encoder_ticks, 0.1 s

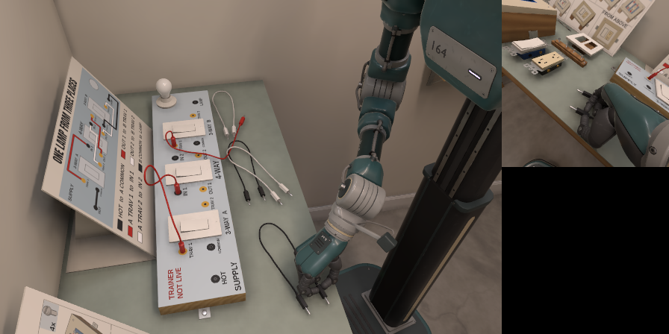R joints -12 12 -47 104 -23 -53 58, 318 84 -3, 0 24 -97, 100 5 1, 0, tips 18 35 105, 19 56 107, 7 43 68, -10 40 61, -21 39 55. Torso joints 899. Base. Camera 609 394 787, -28 -63 -72, -92 39 1
1911,2180,1510,3229,1782,1441,2710,0,18,35,105,19,56,107,7,43,68,-10,40,61,-21,39,55,899,0,0,2048

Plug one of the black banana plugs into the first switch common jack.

1910,2180,1509,3249,1787,1423,2700,0,19,42,102,20,48,104,7,43,65,-10,40,58,-20,40,53,899,0,0,2048
